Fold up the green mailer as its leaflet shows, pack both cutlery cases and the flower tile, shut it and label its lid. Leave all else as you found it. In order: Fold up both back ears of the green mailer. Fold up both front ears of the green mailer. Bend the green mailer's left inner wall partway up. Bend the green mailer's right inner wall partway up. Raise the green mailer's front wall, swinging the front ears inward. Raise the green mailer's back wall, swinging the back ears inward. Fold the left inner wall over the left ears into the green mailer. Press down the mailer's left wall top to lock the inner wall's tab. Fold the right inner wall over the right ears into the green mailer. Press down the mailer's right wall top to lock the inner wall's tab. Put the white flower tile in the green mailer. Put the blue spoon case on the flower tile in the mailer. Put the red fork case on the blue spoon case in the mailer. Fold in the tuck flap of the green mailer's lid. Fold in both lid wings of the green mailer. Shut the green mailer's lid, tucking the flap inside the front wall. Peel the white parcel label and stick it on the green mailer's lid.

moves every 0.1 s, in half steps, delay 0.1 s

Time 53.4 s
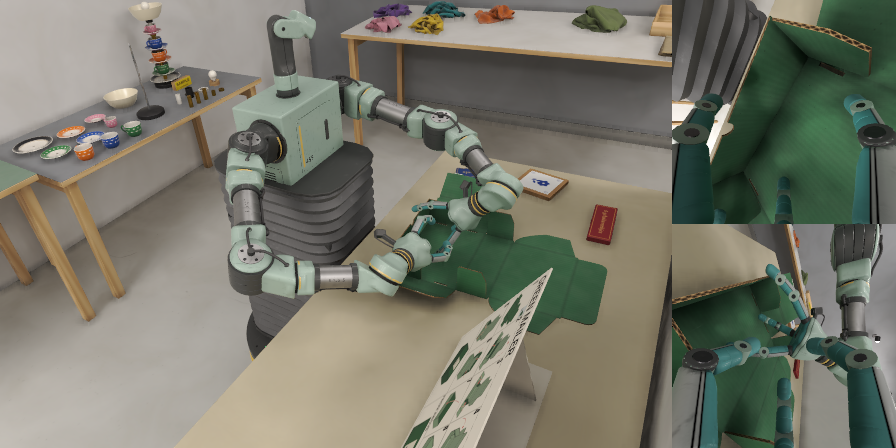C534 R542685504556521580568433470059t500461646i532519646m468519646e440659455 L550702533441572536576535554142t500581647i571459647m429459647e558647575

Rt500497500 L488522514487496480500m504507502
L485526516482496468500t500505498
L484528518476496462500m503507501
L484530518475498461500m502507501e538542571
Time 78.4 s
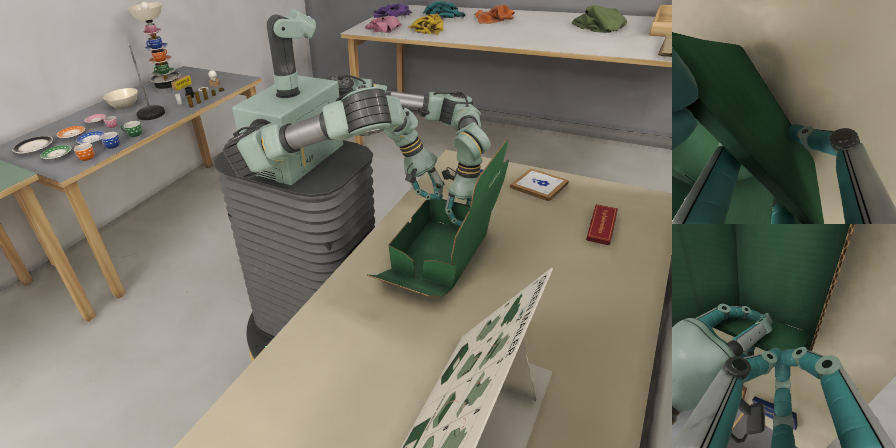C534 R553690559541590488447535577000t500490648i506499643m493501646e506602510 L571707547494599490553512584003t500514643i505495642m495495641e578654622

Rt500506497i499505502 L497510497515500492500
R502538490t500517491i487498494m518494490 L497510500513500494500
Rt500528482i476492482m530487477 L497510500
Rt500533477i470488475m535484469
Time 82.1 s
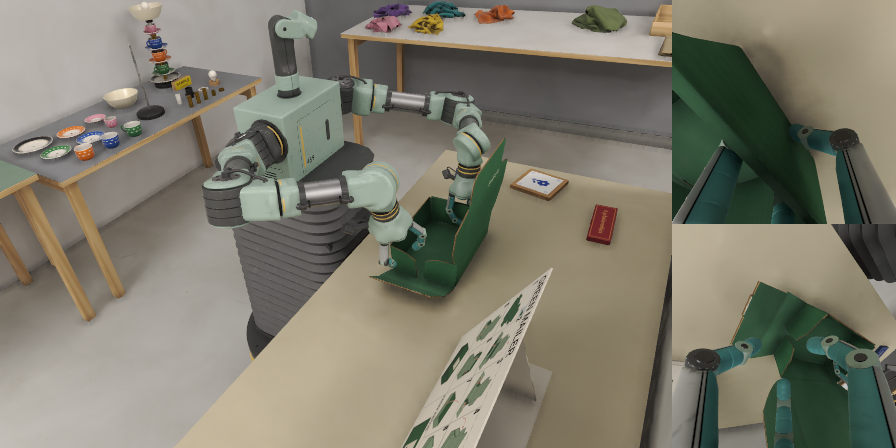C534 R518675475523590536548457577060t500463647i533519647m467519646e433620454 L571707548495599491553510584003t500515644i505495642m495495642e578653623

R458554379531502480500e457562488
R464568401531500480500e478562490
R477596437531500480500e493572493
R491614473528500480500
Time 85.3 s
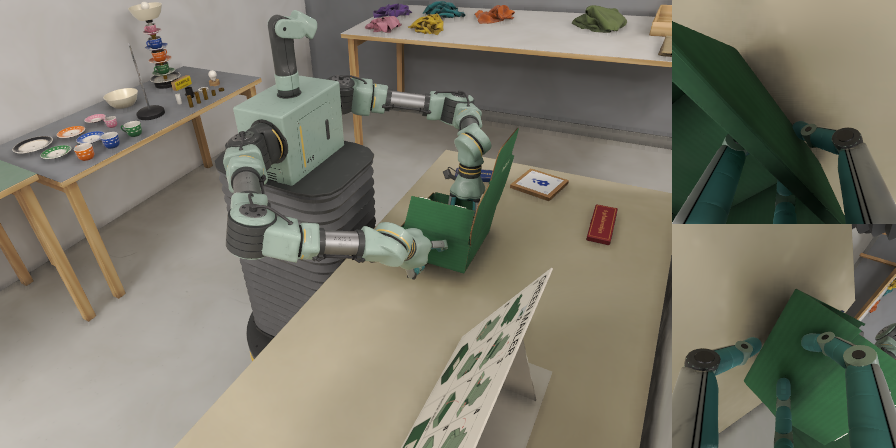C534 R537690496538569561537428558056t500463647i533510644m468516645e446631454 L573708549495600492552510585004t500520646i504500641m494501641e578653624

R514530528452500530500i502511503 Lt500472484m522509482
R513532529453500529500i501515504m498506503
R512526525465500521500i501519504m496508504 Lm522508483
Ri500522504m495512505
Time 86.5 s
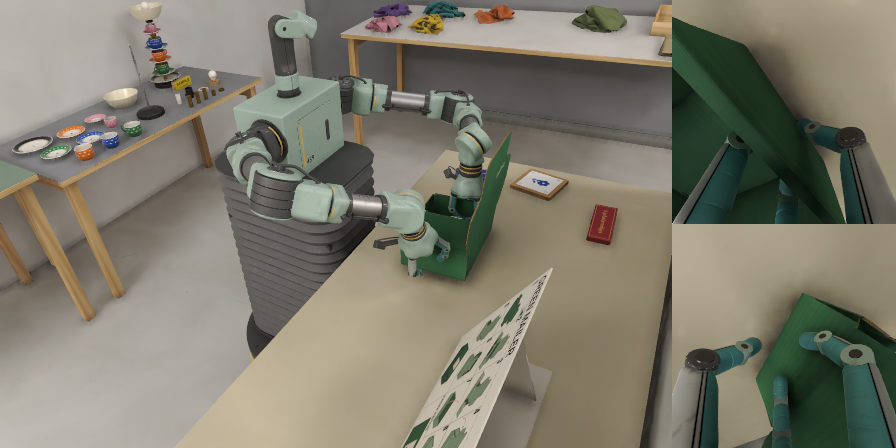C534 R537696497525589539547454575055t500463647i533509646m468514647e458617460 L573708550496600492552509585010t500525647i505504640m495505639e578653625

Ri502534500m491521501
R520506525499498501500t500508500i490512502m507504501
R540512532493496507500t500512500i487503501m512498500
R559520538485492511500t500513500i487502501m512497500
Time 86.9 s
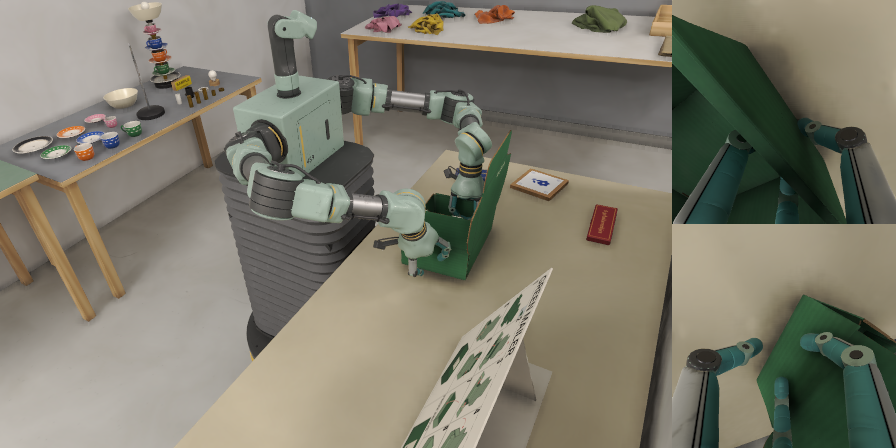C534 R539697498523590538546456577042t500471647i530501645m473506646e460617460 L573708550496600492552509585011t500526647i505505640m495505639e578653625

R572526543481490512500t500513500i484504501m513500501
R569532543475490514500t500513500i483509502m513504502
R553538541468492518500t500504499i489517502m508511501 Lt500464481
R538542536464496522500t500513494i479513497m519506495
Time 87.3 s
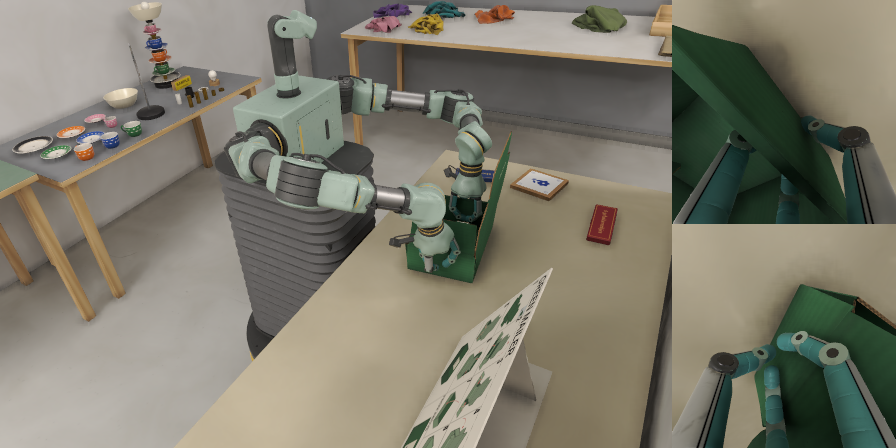C534 R547700498516594529545467583023t500483647i519485641m484493643e474616467 L574707551496600493552508585017t500532649i505507639m495507639e578652625

R528546531462498521500t500521488i470508489m527501487e597498571 Lt500459480m521502485
R501498501500500500500t500524487i469505487m527498485e504504502 L501500501500500500500
R497496503507500496500t500515492i478509493m520502491
Rt500503498i491515501m508509499
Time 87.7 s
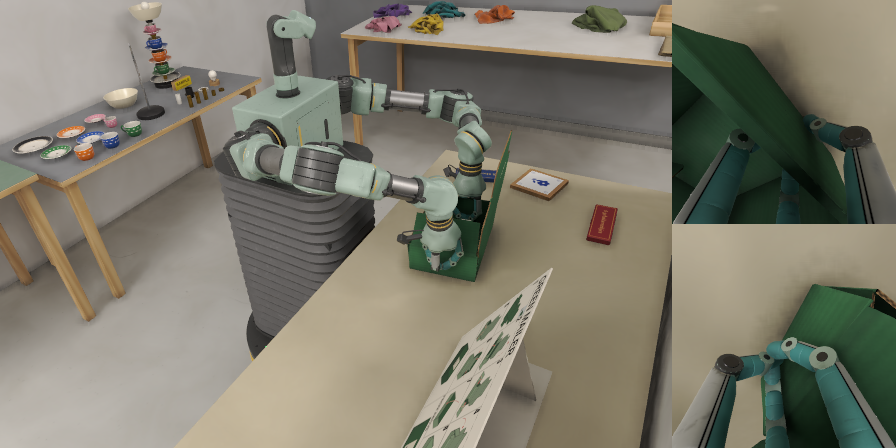C534 R548701497513596525545472585009t500493642i510485638m490492640e477615469 L575708552497600494551507586011t500526648i504505640m495506639e578652625

Rt500491503i504520507m495513505 Lt500466482
Rt500489504i508522508m491515507
Ri509524508m490517507
Rt500494502i508523507m491517506
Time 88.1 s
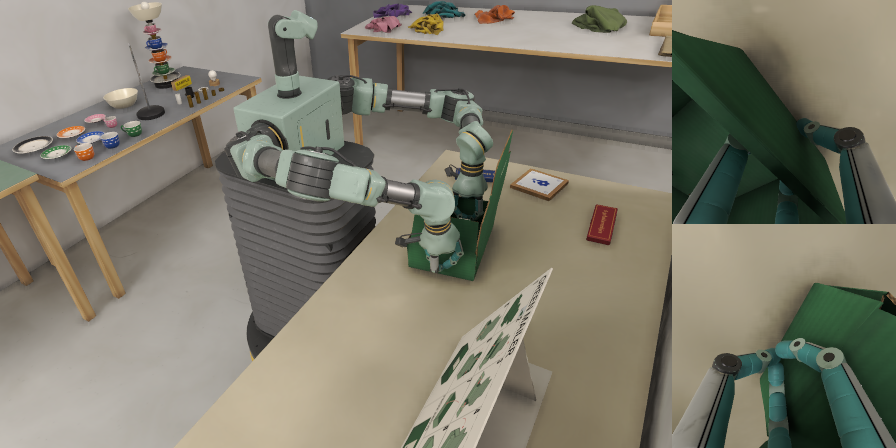C534 R547700497514596526544471585015t500483646i515495643m487498643e476614469 L575708552497600494551506586009t500525648i504504640m495504639e578652626

Ri506521506m492517506
R504500513t500496500i508523505m489519505
R498500507t500488500i516528503m481525503
R492500500t500481500i526534501m471529501
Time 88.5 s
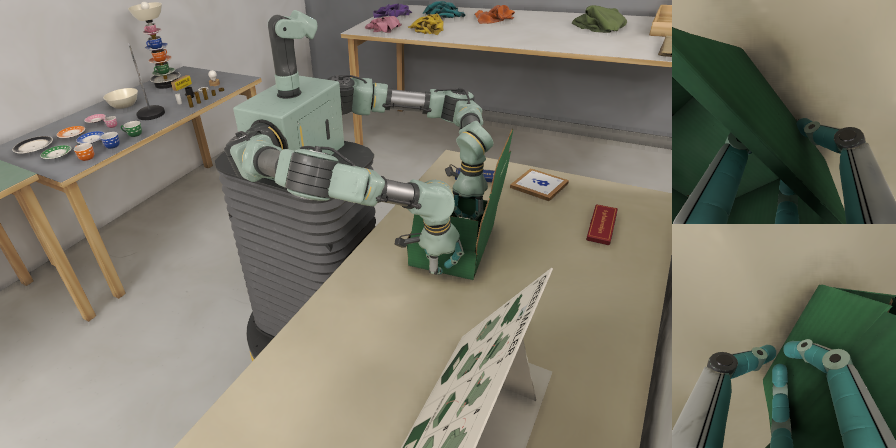C534 R547700496514596525545472585022t500478646i517502645m483505646e476614469 L575708553497600495551506586009t500525648i504504640m495505639e578652626

R488502492i529536500m470530500
R484502488i527533498m475528498 L488494487
R482502484i519528497m483523497
R480500481501500501500m488518498
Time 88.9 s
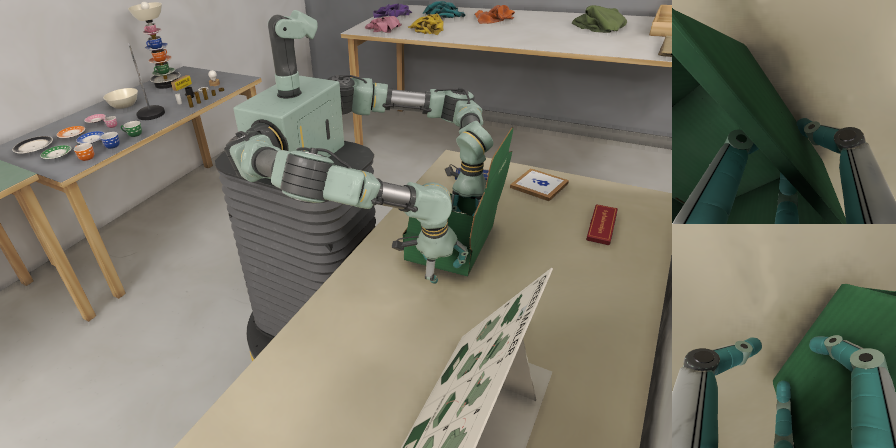C534 R544700492514596525545472585071t500462646i539525645m461524645e473614467 L575708552497600494551507586009t500524648i505504640m495504639e578652626

R474498475504502499500i509517499m492514499
R467498470509502495500i505513500m496509500
R458500463515504492500i501507501m500505501
R448500455517504489500i498502502m504502502 Lt500471483i478509482
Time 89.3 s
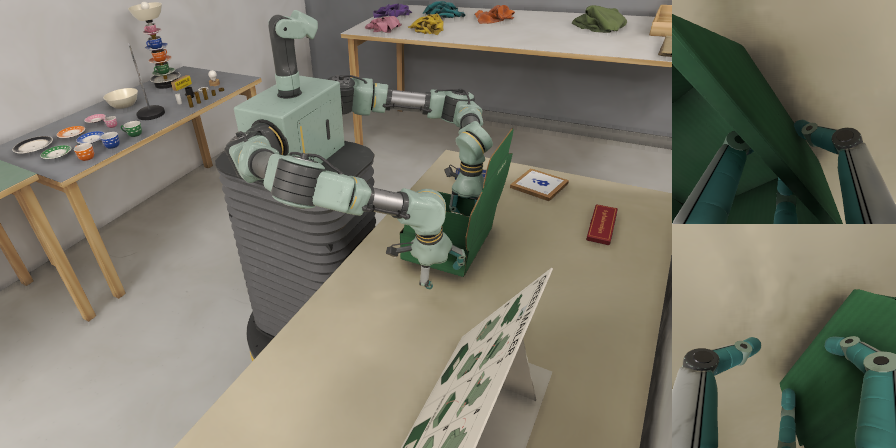C534 R540700488516595528545468583085t500462646i544537645m455534645e466616463 L574707551496600493552508585004t500520646i504500641m495500640e578652625

R442500448522506488500i494496502m507498502 Lm522510483
R439498445523504487500i490489502m509495501
R439498445525504486500i490485501m510494501
R440498446525504486500i493486500m506488500 Lm522511482
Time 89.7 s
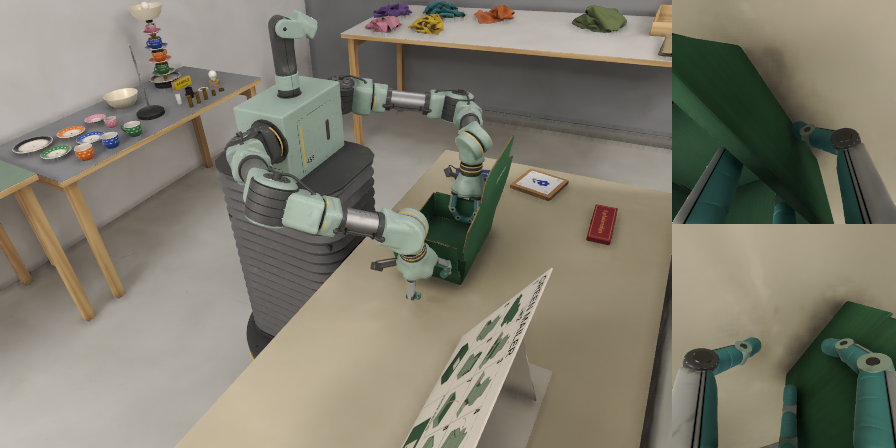C534 R530700478524588541544453576069t500462646i535526647m465529647e452622457 L574707551496600493552508585003t500518646i504498641m495499641e578652625

R440500446523506487500i496490500m503489500
R442498445523506487500
R443500444523504487500
R445500442523502487500
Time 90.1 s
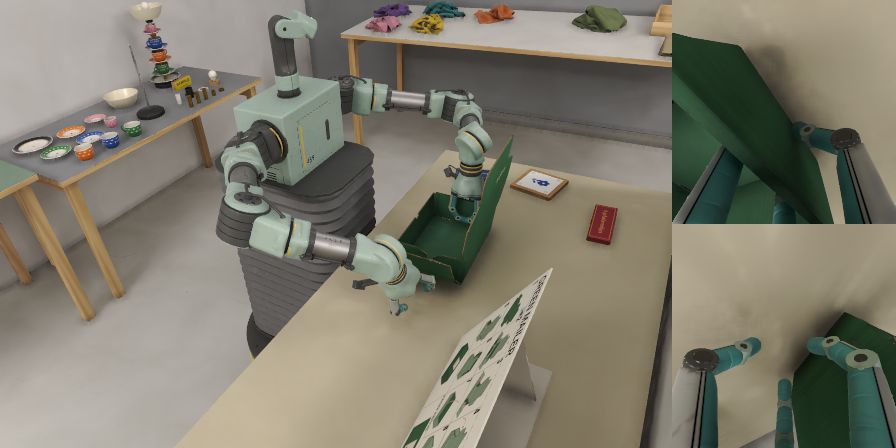C534 R521701470531580551542440568060t500462646i533519647m467520647e438629453 L574707551496600493552507585003t500518646i505498641m495499641e578652625

R446500438523502487500
R450500440523502487500
R464498454517500489500
hold
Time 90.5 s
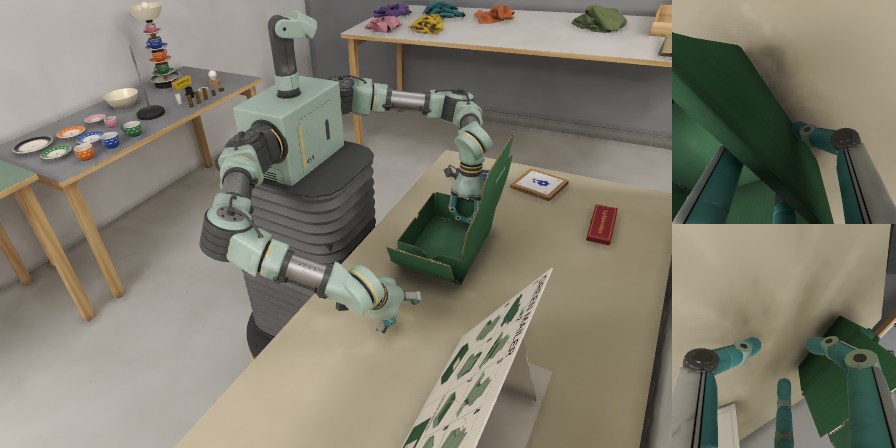C534 R515701461536572559539431561060t500462646i532519647m467520647e431635452 L574707551496600493551507585003t500518646i505498641m495499641e578652625

R492496494
hold
hold
Li478512481
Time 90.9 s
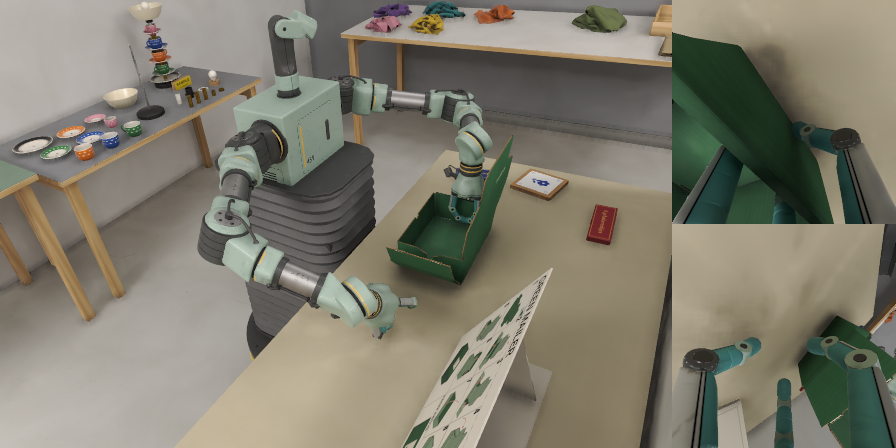C534 R514701460537571560538429560060t500462646i532519647m467519647e431635452 L574707551496600493551507585003t500518646i505498641m495499641e578652625

hold
hold
R501498504
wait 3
R498496504
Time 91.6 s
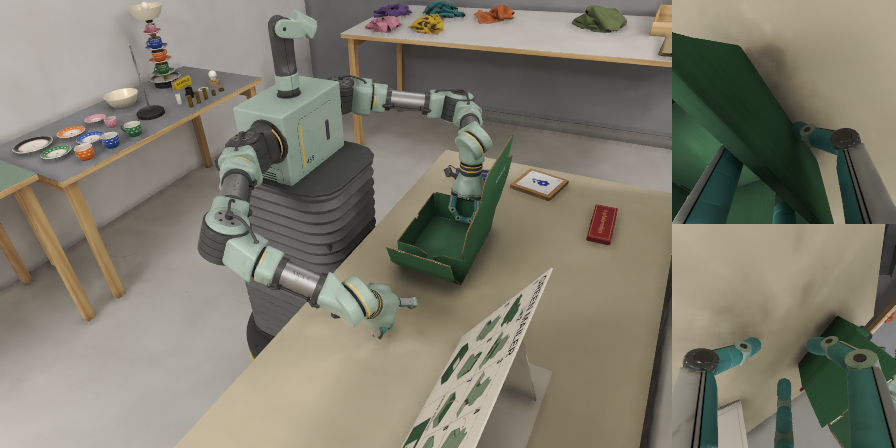C534 R514701461537571560538429560060t500462646i532519647m467519647e431635452 L574707551496600493552507585003t500518646i505498641m495499641e578652625

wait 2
R504496507503500497500 Lt500485492i487507490m513507491
R509496510506500495500 Lt500499499i498501499m502501499
R515496513510500493500 Lt500501500i501500500m499499500
R516494515512500492500 L500496503t500502500i502499500m498499500
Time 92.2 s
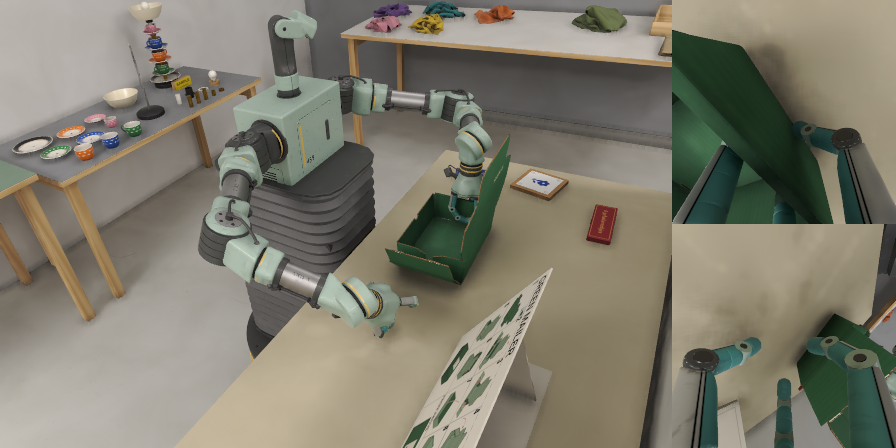C534 R515701461538569562536427558060t500462646i532519647m467519647e431636452 L574707551496600493552507585007t500521646i506498642m494498642e578652625

R516494515512498492500 L500492503t500503500i502499500m498499500
R518494516512498492500 L500488503t500506499i509494501m491495501
R516494515510498493500 L500478503t500510500i514491503m487492503
R516494518512498495500 L500466503t500507500i514491503m486491504
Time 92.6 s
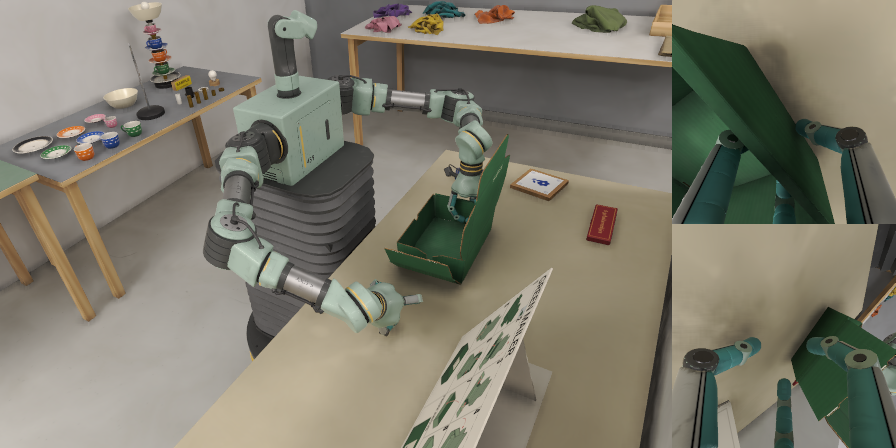C534 R518700464540562567532422553060t500462646i532519647m467519647e434639452 L574706551496600493551508585027t500529646i516491644m484492643e578652625

R515496516512498495500 L500440503t500501501i510494503
R516494515512498492500 L499414501i506496502m494496502
R516494515512500492500 L490394498507500496500m497497501
R513494515512500492500 L482390495513502494500m498498501
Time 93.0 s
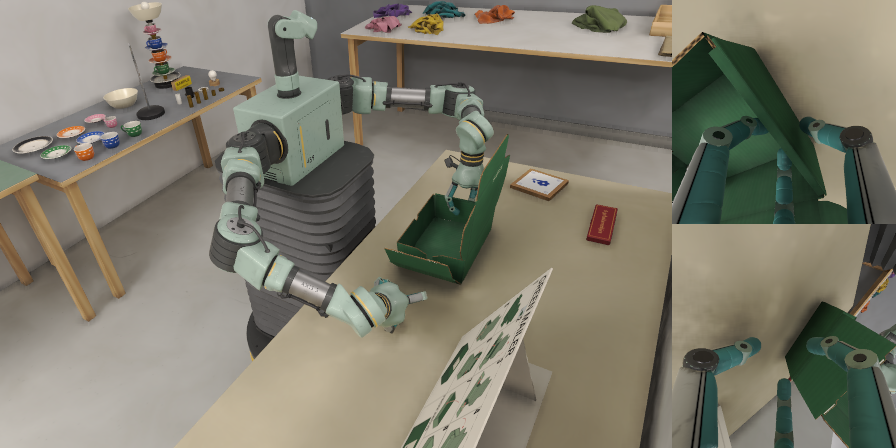C534 R521700466542557571529418549060t500462646i532519647m467519647e436641452 L574695551497600494551507585039t500528647i523487646m477487646e579644624

R512492513512500492500 L475414488513514494500
R509494513512500492500 L473446479509528495500
R511492515512500492500 L473474473503540497500
R509490516512500495500 L473486470501546499500
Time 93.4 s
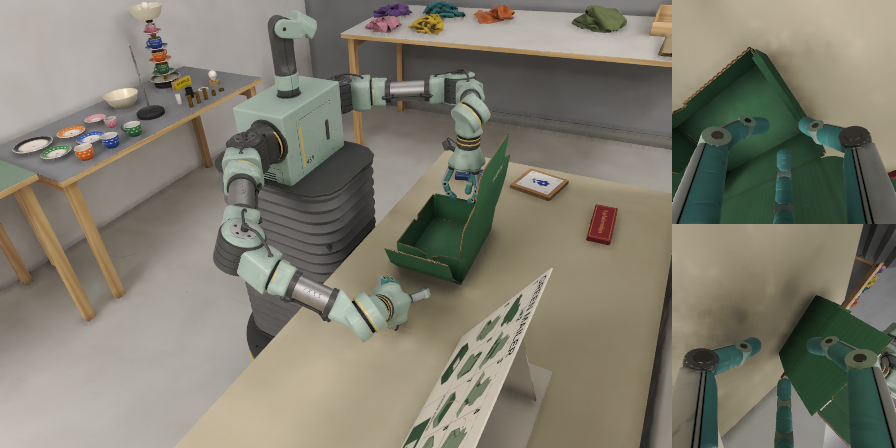C534 R523699468544549575525413542060t500462646i532519647m467519647e437644453 L570684547500600500563500577040t500528647i524486646m476486646e578634618

R509488516512500495500 L472492469500546500500
R508488515510500493500 L472492469500546500500
R506490513512500492500 L472498469500546500500
R505490514512500492500 L473510470500542500500
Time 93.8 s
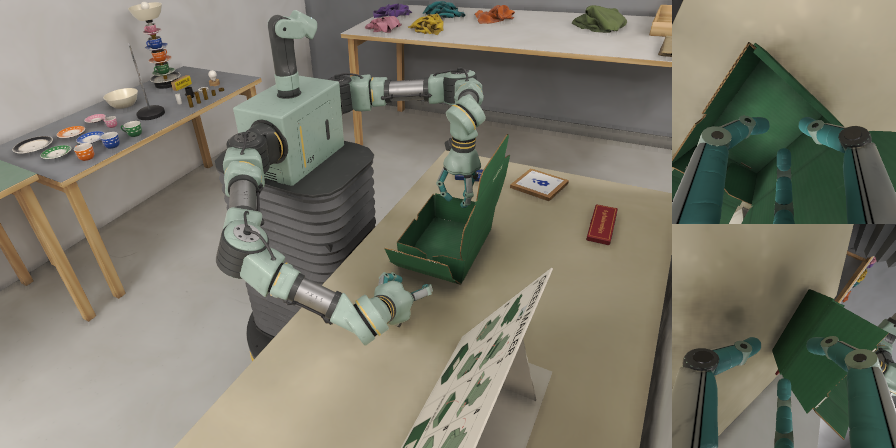C534 R524697470546543578522410537060t500462646i532519647m467519647e438645453 L565683542500600500581500559040t500528647i524486646m476486646e577632612

R505488514512500492500 L473542470500532500500
R505488514513500494500 L474578472
R505488514512500492500 L473608473
R506488513510500493500 L474616475
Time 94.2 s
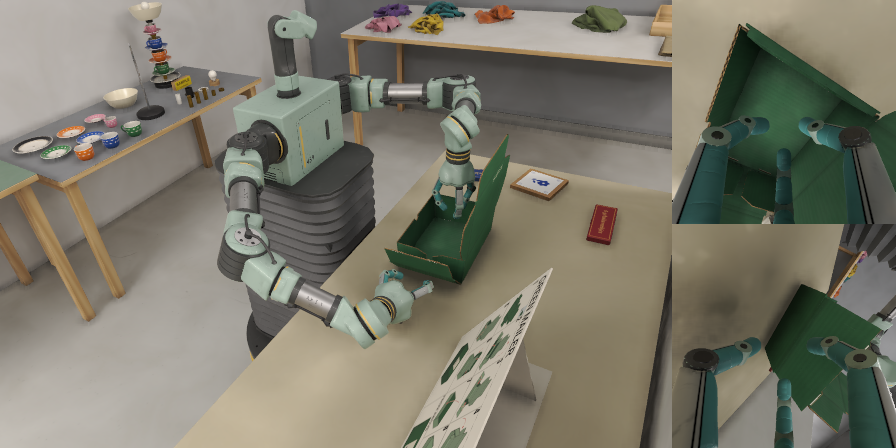C534 R525696472547536581518407531060t500462646i532519647m467519647e438648453 L561696537500600501587500550040t500528647i524486646m476486646e575637606

R504490510507500496500 L481586482
hold
L494514500
hold
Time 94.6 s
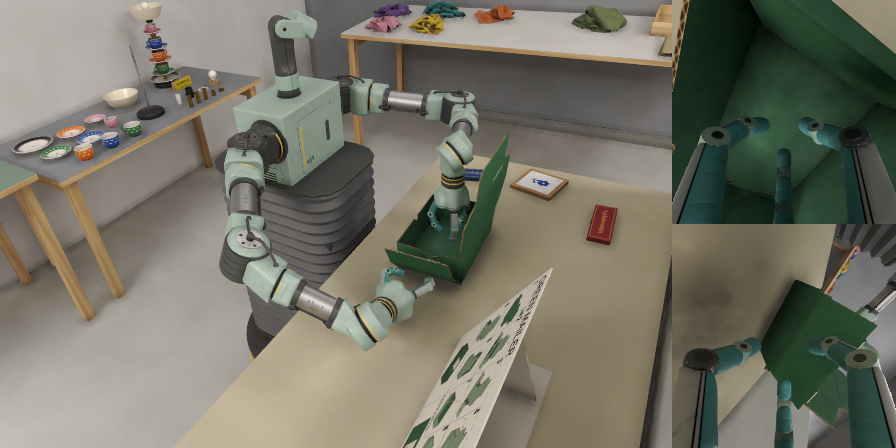C534 R526695472548533582517406528060t500462646i532519647m467519647e438648453 L560704535500600501587500550040t500528647i524486646m476486646e574645604

hold
hold
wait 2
L503496500
hold
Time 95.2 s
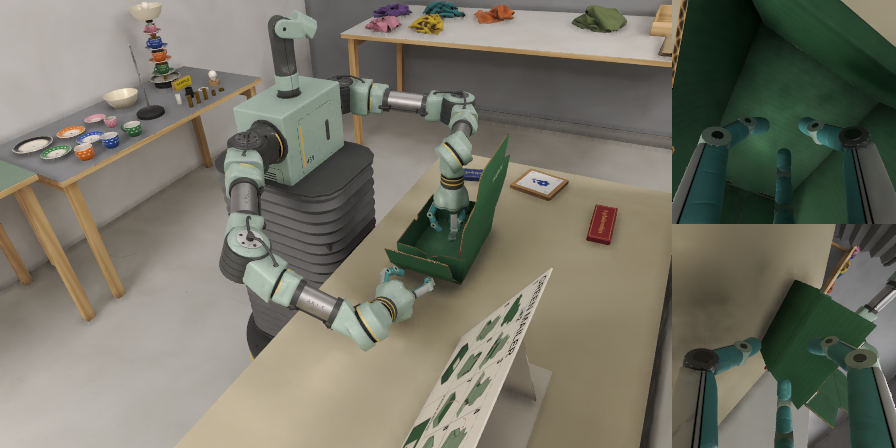C534 R526695472548533582517406528060t500462646i532519647m467519647e438648453 L559704535500600500587500550040t500528647i524486646m476486646e574645604

L503496500
L501498501
hold
hold
hold
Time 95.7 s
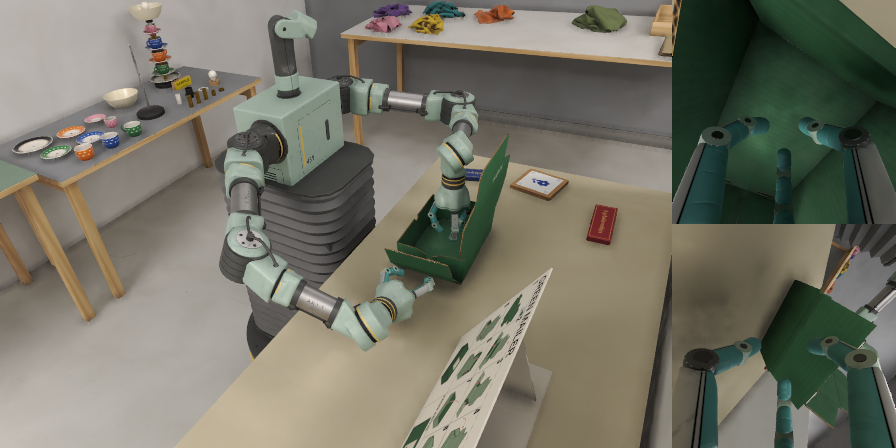C534 R526695472548533582517406528060t500462646i532519647m467519647e438648453 L560704535500600500587500550040t500528647i524486646m476486646e574645604

R504492507504500496500 L498512507
R509486510507500493500 L498526510
R512482516509500492500e518502502 L498536510
R513480520507500493500e515498502 L498534507
R514478528e511496501 L498522504
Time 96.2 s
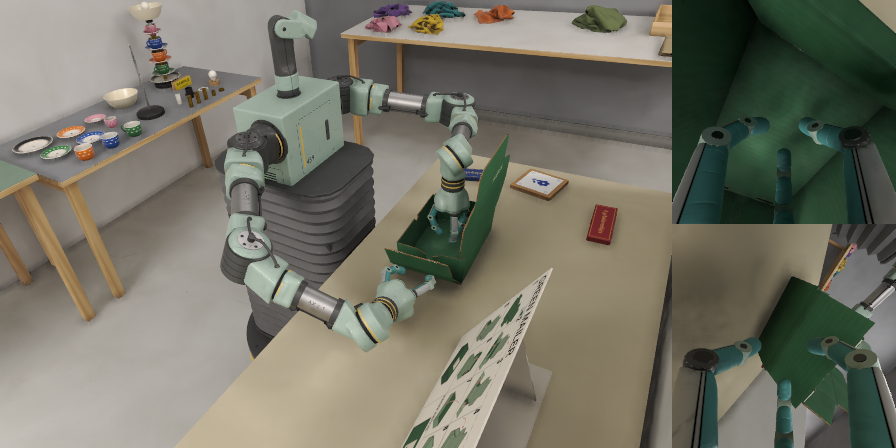C534 R527693473548529583515404525060t500462646i532519647m467519647e440649453 L560708536500600500587500550040t500528647i524486646m476486646e574648604

R517474533503500497500
R523468544499500501500 L498512504t500501500
R531462555493500504500 Li501500501
R538462565485500508500
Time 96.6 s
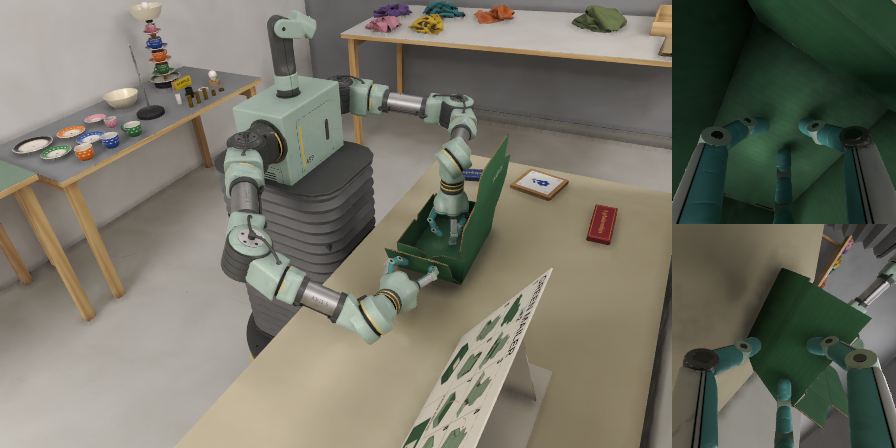C534 R531689480549528583514404524060t500462646i532519647m467519647e440647453 L560709535500600500587500550040t500528646i524486646m476486646e574648604

R539466573483500511500 Li501499501
R539480573485500508500m501499500
R539492570491500505500
R533504560493500504500 L498512504500500500500m499500501
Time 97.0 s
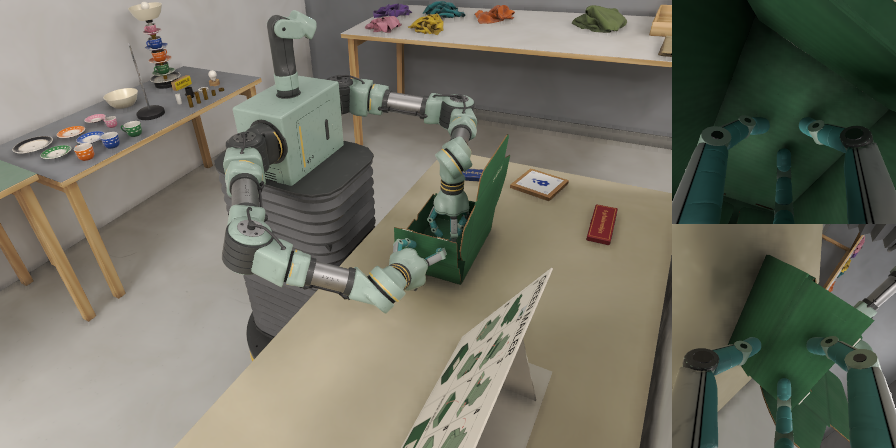C534 R537685491547536580518407532060t500462646i532519647m467519647e443642453 L560709535500600500587500550040t500528646i524486646m476486646e574648604

R527510548491500505500 Lt500501501
R522510542485500508500 Li502499502
R521510538481500512500 Li502498502
R520510533472500517500 Lm499499502
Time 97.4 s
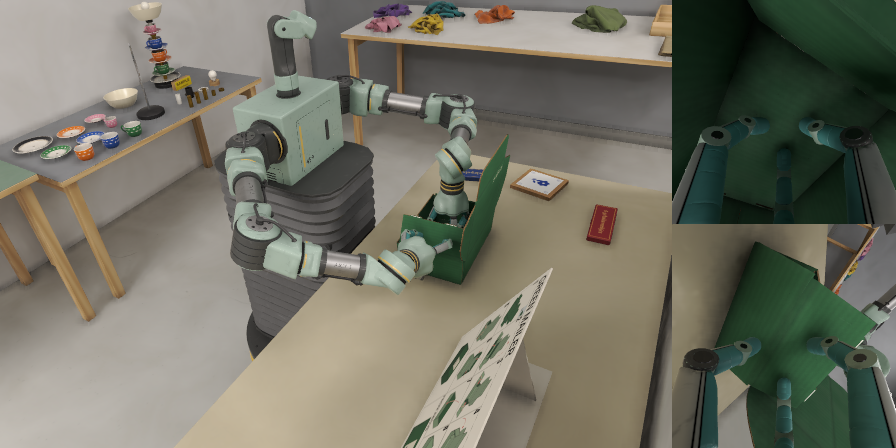C534 R541687497546543578521410537059t500462646i532519647m468519647e447640454 L560709535500600500587500550040t500528647i524487646m476486646e574648604

R517508528467500520500
R512506519471500516500
Rm499500500
R504502507491500505500m499501500 Lm498498501
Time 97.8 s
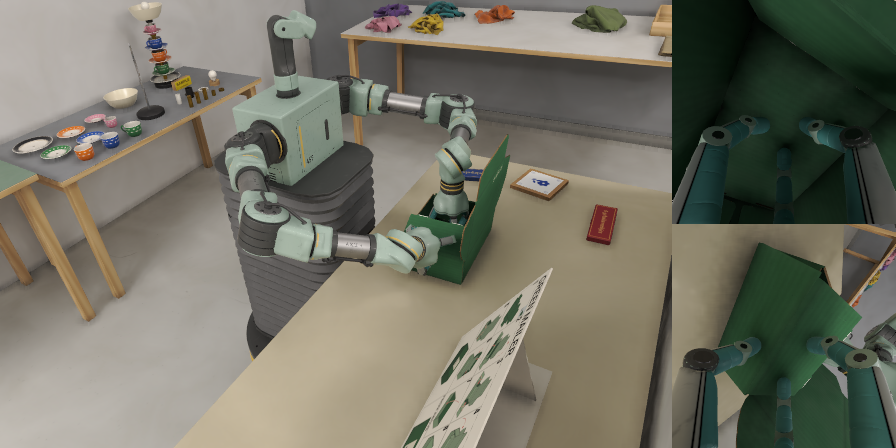C534 R543689500542557571528418549059t500462646i533519647m468518646e452632455 L560709535500600499587500550040t500528647i524487646m476486647e574648605

Li503497502
hold
Rm499501500
Ri499500500
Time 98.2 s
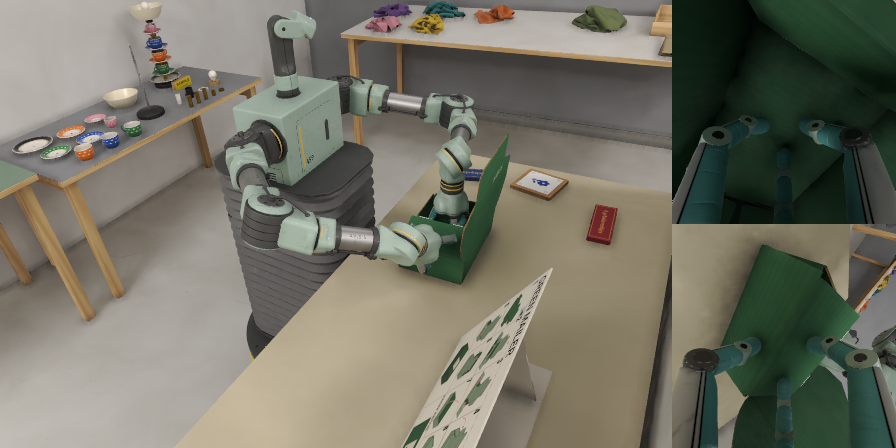C534 R543689500541559570530419551059t500462646i533519647m468519646e453631456 L560709535500600499587500550040t500528647i524487646m476486647e574648605

R503504506493500504500 Li503496502m497498501
R505508512478500512500e533454516
R506514516464500520500
R509520519455500525500m500499500 Li504496502
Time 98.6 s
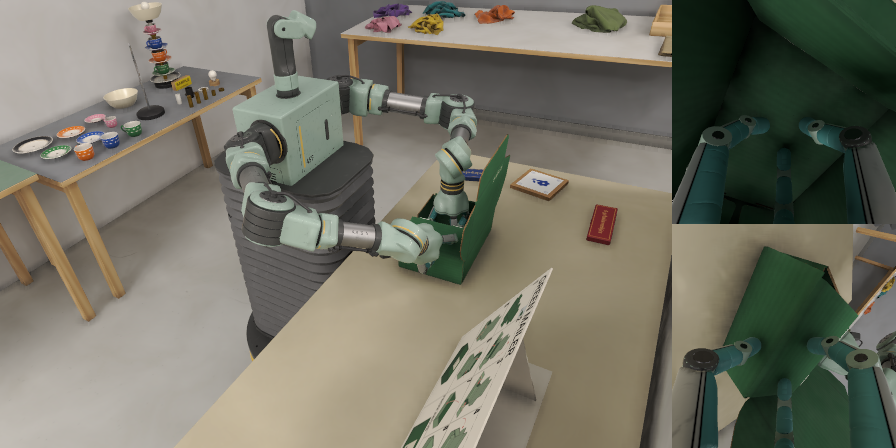C534 R543690501538566565533425558060t500462646i533519646m467520646e456626457 L560709535500600500587500550040t500528647i524487646m476486647e574648605

R509526519452500527500e572426543
R509532516452500527500e573444544 Lm497498501
R508528512459500524500e565466538
R504520507 L498512504
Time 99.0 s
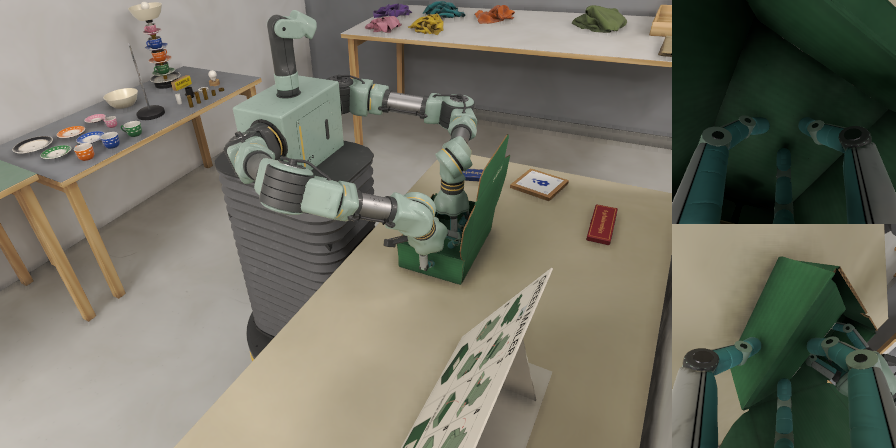C534 R545695503526585546542447574060t500462646i532520646m467519646e466615463 L560709536500600500587500550040t500528647i524486646m476486647e574648604

Ri500498500 Lt500502500
L498512504500500500500i505496502
R499500501m500498501 Lm497498501
hold
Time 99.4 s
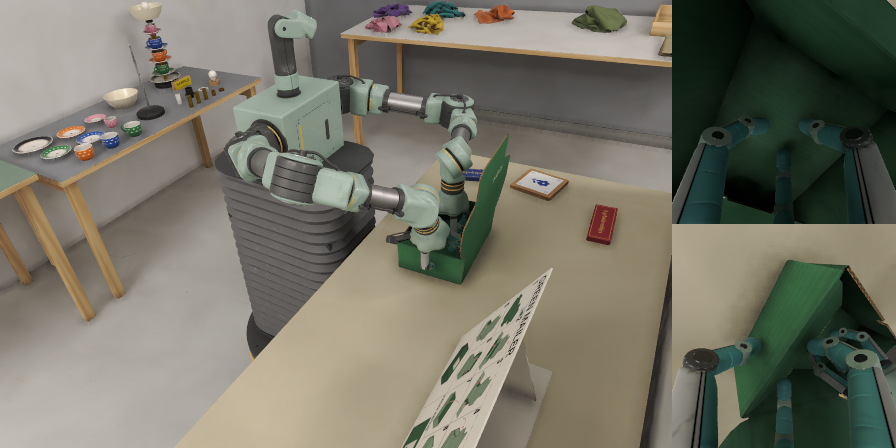C534 R545696503524588541544452576060t500462646i532520647m467520646e469614465 L560709536500600499587500550040t500528646i524486646m476486646e574648605

Ri501497500
R500502503497500503500t500504500i497496500m504497500
R503514503485500508500t500512500i490493500m511493499e529494517 Li506496502m496498501
R506528503474500516500m511493499e551490532
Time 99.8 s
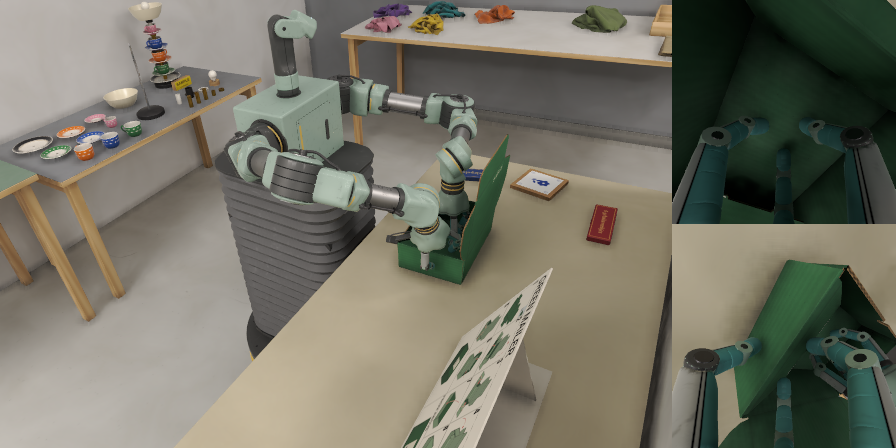C534 R545697503523589540544454577055t500465647i531518647m470518647e470613466 L560709536500600499587500550040t500528646i524486646m476486646e574648605

R510540502462500521500t500498500i489493500m511493500e570488547 Lt500501501
R511546503459500524500i489492499m511493499e580494555
R511542501461500522500i489492500m511493500e574502552
R507534496467502520500t500507498i494496497m505496497e562512541 Lm497499502
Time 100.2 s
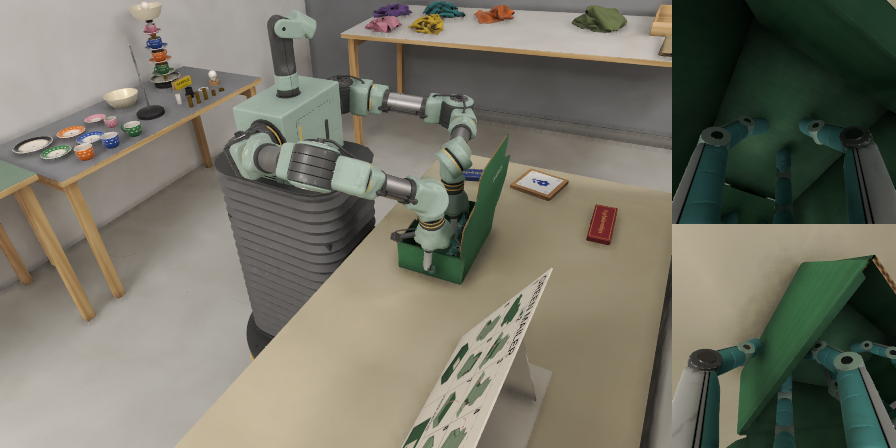C534 R546703503512597521548476584037t500463647i519512647m483512647e480611473 L560709536500600499587500550041t500528646i524485646m475485646e574648605

R502524493474502516500t500520494i483489489m516489489e543512529 Lt500502501i507497503
R499518493481500512500t500531488i473483479m526483479e529516517
R496512493487500506500t500528487i472482478m527482478e518516508 Lm497500502
R496510493493500504500t500526488i479482482m521482482e508518500 Lt500502501m497500501
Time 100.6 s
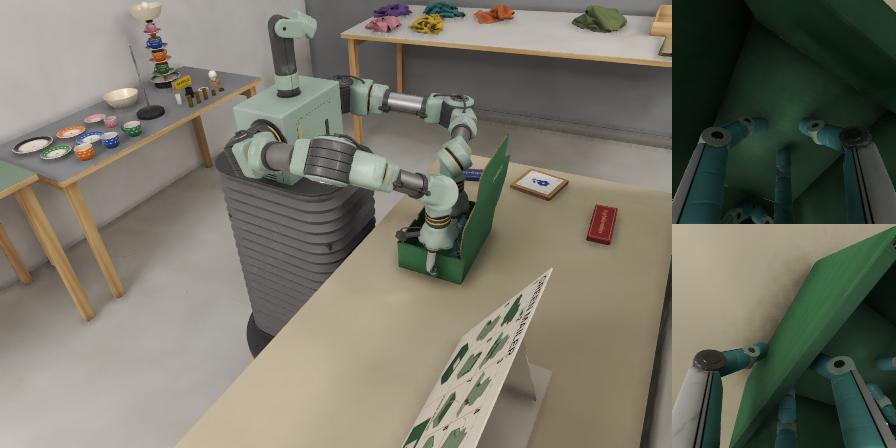C534 R546706502505600508550490586016t500474644i506509641m495509640e486613477 L560709536500600499587500550041t500528647i524486646m475485647e574648605

R495508491t500525488i481483484m519483484e500516494
R495508491501500499500
R495504491507498496500t500522489i481487485
R495502491512498492500i480488485m519488486 Li508497503
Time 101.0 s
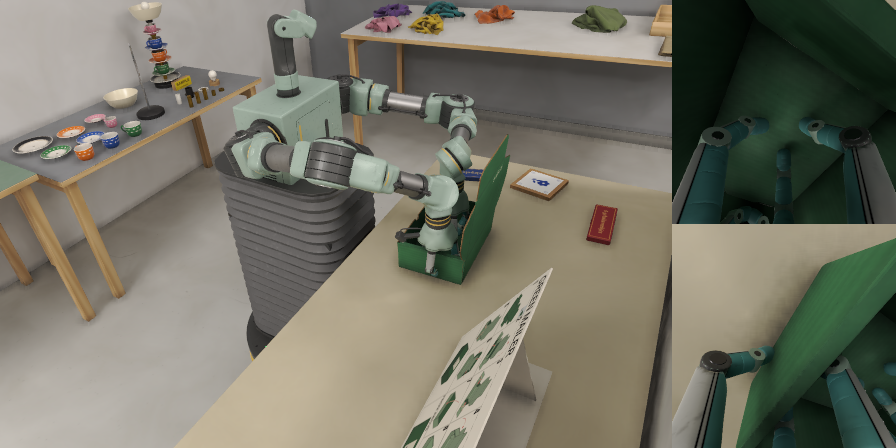C534 R545707500505600508551491586003t500482642i505502639m495502639e485614475 L560709536500600499587500550041t500528647i524486647m475485647e574648605

R495500491516500491500t500519491m520489486
R495500491517500489500m520488485
R495500491517500489500t500519490i479488483m521487483 Lt500502500i508497502m498500501
R495500491517500489500i478486482m522486483
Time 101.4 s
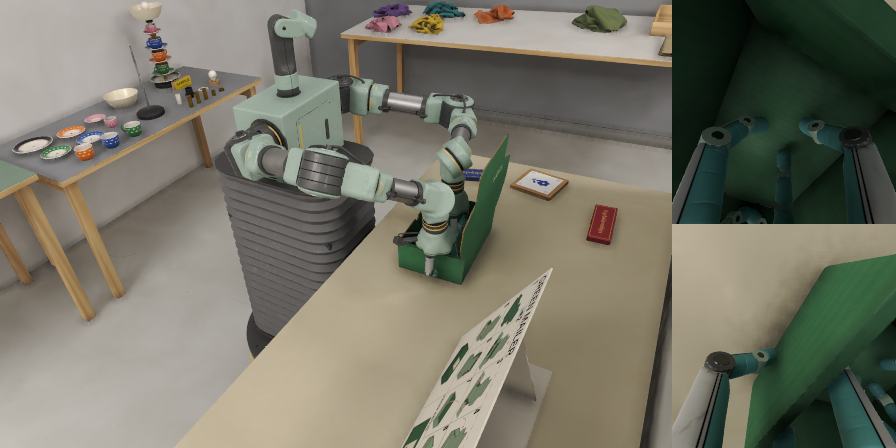C534 R545707499509598516550482585003t500484642i505505641m495505640e480617471 L560709536500600499587500550041t500528647i525485647m475485647e574648605

R493498493517500489500m522485482
R495498494516500491500t500518490
R495498494513500494500t500518490i477485481 Li506498502
Rt500519490i477485480m523484481 Lm498500500
